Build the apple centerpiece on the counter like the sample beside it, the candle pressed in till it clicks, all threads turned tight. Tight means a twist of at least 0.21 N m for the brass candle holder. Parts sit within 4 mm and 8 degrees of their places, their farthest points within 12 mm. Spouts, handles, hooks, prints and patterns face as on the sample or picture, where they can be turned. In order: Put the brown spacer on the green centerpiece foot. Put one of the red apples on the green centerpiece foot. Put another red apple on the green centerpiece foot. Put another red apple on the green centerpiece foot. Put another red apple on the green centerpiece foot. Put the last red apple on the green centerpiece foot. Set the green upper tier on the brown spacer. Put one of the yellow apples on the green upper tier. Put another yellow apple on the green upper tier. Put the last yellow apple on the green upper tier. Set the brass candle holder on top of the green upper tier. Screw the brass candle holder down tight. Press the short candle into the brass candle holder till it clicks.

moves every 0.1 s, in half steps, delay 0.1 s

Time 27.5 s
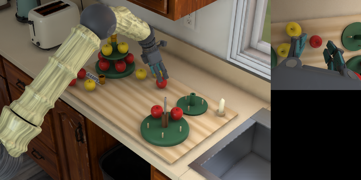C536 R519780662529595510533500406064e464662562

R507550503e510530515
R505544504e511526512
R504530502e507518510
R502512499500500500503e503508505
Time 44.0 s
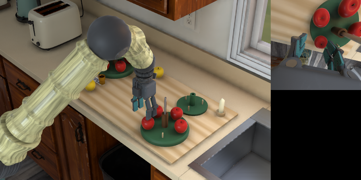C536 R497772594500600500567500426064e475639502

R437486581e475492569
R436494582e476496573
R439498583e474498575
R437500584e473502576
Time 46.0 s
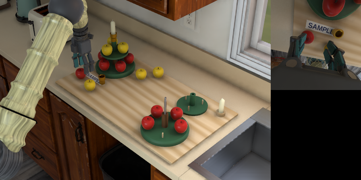C536 R428778682500600499567499425067e435658581

R479508525
R491502511
hold
hold
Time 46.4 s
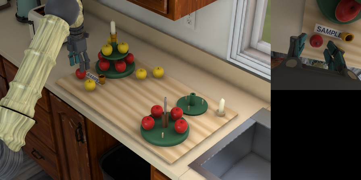C536 R425780686500600500567500425067e432661583

hold
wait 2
R500500497
hold
hold
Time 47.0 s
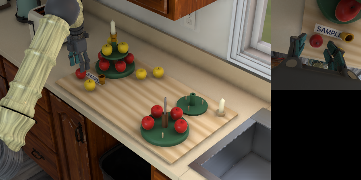C536 R425780686500600500567500425067e433660583

R500500500
hold
R500502500
R500510500
R499520498
R499536498e510518510
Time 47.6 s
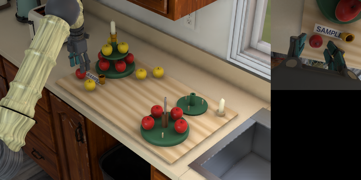C536 R425782685500600500567500425067e433661584

R500546500
R503540500
R500528500
R499512498
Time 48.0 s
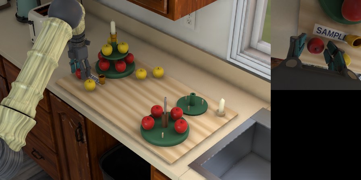C536 R425791686500600500567500425067e434666587

R499502498
hold
R500498500500500500460
R500500500500500500460
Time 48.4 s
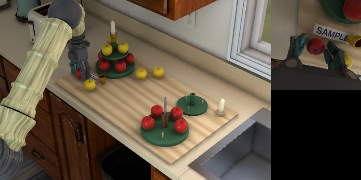C536 R425791685500600500567500425065e434666587

R500500500500500500460
R500500500500500500460
R500498500500500500490
R500486500500500500490
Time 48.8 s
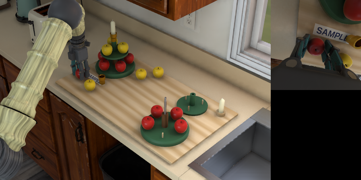C536 R425791685500600500567500425048e434666587

R503472498500500500490
R518458484
R537450466
R552448446e538456443
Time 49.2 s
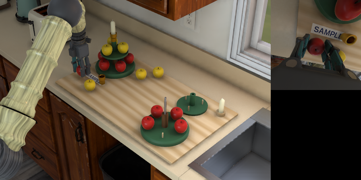C536 R429783682500600500567500425048e436660581

R563450433e547454432
R566456424
R567460421
R563464419
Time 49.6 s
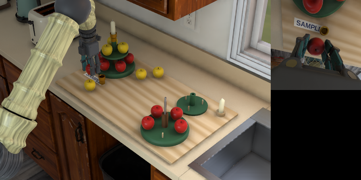C536 R444773666500600501567501426048e446649566

R563468416e540464422
R564472413e544470420
R562476412e539472421
R562478412e537472420
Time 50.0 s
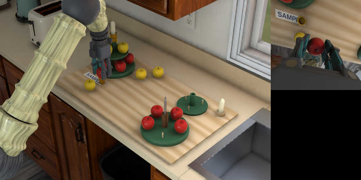C536 R458767648500600501567501426048e455642548

R560482411e534476420
R561486410e533482418
R563488409e530486418
R561490410e530488418
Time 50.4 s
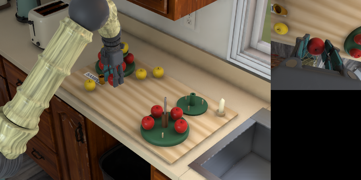C536 R472764628500600501567501426048e463637529

R560494408e528490419
R561496410e528494419
R562500412e527500420
R564504410e525504421
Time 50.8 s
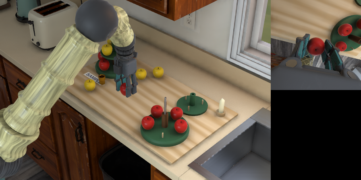C536 R485763608500600501567501426048e470636511

R564508410e525506421
R565510412e526510425
R567514415e523514429
R567522418e524518434
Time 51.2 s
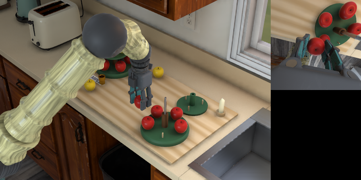C536 R500766589499600501567501426048e476639493

R567528421e524522441
R565532429e524524451
R560534443e523526464
R541532464
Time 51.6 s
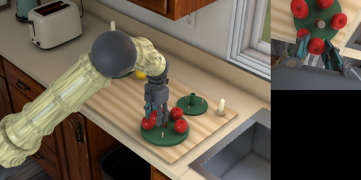C536 R514773574499600501567501426048e482645481

R522524482
R508510494
hold
hold
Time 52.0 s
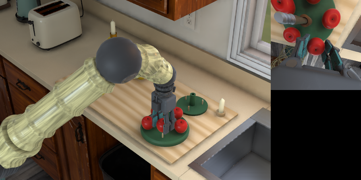C536 R517776571500600500567500426048e483646481

hold
R498500501
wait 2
R498498501
hold
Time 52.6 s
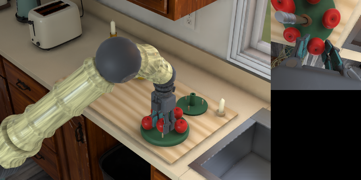C536 R517776571500600500567500426048e483646481

hold
R498508501
R500516503
R500524503
R498528501
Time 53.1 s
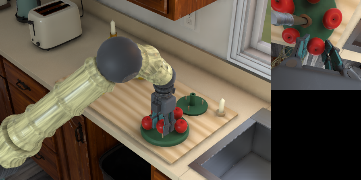C536 R517779572500600500567500426048e484647483

R497528500
R498526501
R498518501e510512503
R500512500500500500516e509510499
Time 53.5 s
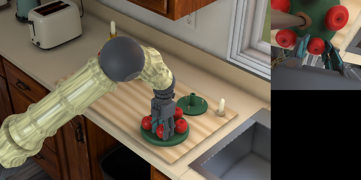C536 R517785572500600500567500426048e486649486

R499504498e503504500
hold
hold
R498496501
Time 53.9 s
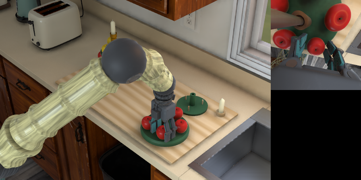C536 R517786572500600500567500426064e486650486

R500488500
R498474501
R496452508500502500500
R495436521
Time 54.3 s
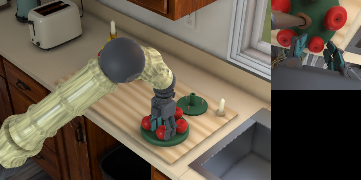C536 R517780572500600500566500425064e484647484

R499436547500502500500e488486514
R506450571500504500500e499496540
R524470586500506500500e506508564
R542484590500506500500e513520577
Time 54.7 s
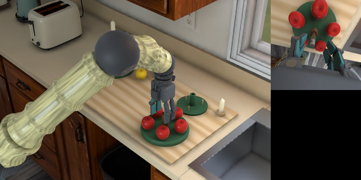C536 R519769586500600500564500423064e483646492

R554494587500506500500e518530578
R562500581502506499480e520536574
R569506576502506499500e522542573
R574510573502506499500e522548573
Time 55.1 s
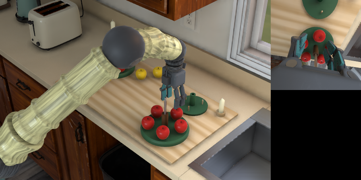C536 R532769604499600500561500420050e487654509

R574514573502506499500e520552574
R571518572502506499500e519558575
R563520568e515558573
R551522562500502497500e510556566
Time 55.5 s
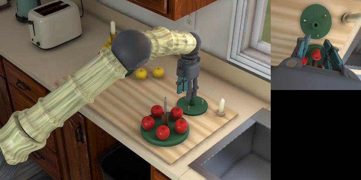C536 R548772620499600500557501418044e491666526

R534518547
R518514529
R506504513
R501500502502502499500
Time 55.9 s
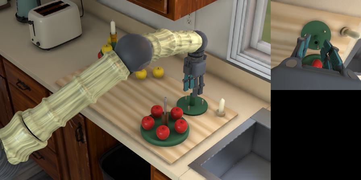C536 R553775627499600500557500418044e491673534

hold
hold
R500508500
R500518500
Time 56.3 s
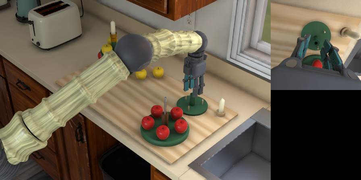C536 R553776627499600500556500417044e492673534

R499534498
R499544498
R500538500
R498524501
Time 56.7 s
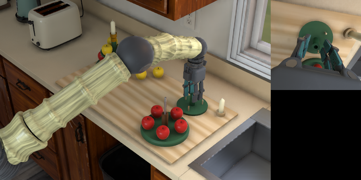C536 R553784627499600500556500417044e493677536

R497512500
hold
hold
R500498500500500500460
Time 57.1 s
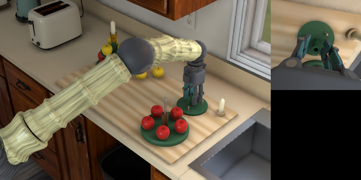C536 R553786627499600500556500417044e493677536

R498498501500500500460
R498498501500500500460
R498498501500500500474
R500496500
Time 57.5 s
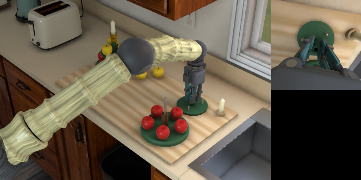C536 R553786627499600500556500417021e493677536

R497484500
R496468498
R486442490502496499500e493466473
R475418479500494500500e489448456
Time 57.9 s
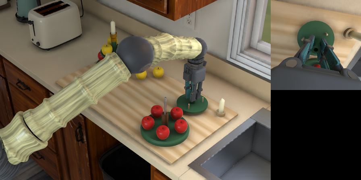C536 R552780626500600501557501418021e492673533

R465402468500490500500e483436448
R460400465498486501500e481436442
R459404460498484501500e479440436
R458408454498484501500e479442432
